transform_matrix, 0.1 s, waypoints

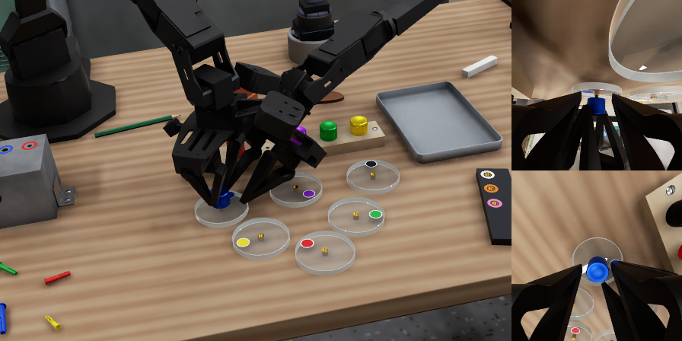R 408 -231 754, 0 -1 -100, -88 47 0, 35. L 393 -207 742, 38 -72 -58, 89 46 1, 36. Camera 1090 -263 1258, -81 10 -57, 18 98 -9
right matrix: -0.471 -0.882 -0.001 0.408 -0.882 0.471 -0.006 -0.231 0.006 -0.002 -1.000 0.754; gripper: 0.035
left matrix: -0.262 0.887 0.380 0.393 0.513 0.462 -0.723 -0.207 -0.817 0.005 -0.577 0.742; gripper: 0.036

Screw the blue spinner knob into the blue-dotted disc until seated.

right matrix: -0.421 -0.907 -0.001 0.407 -0.907 0.421 -0.006 -0.231 0.006 -0.001 -1.000 0.755; gripper: 0.032
left matrix: -0.273 0.885 0.378 0.393 0.514 0.466 -0.720 -0.207 -0.813 -0.002 -0.582 0.743
